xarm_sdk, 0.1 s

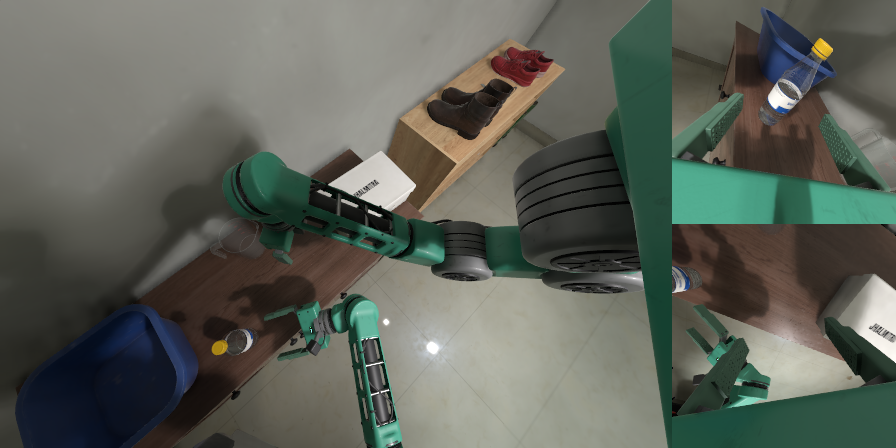R 372 -176 309, 0 -1 -100, 15 -99 1, 104. L 352 62 141, 80 54 -27, 60 -73 31, 104. Base. Camera 218 -53 830, 12 -34 -93, -95 -33 0
right.set_servo_cartesian([371.7, -175.8, 309.0, 179.6, 0.3, 8.7])
right.set_gripper_position(850)
left.set_servo_cartesian([352.5, 62.4, 141.0, 130.6, -65.8, 86.3])
left.set_gripper_position(850)
base.move(0.0, 0.0, 0.0)

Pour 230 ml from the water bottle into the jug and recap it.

right.set_servo_cartesian([389.0, -122.3, 309.0, 180.2, -0.2, 10.2])
left.set_servo_cartesian([357.0, 78.4, 124.3, 147.9, -76.1, 58.9])
base.move(0.1, 0.0, 0.0)
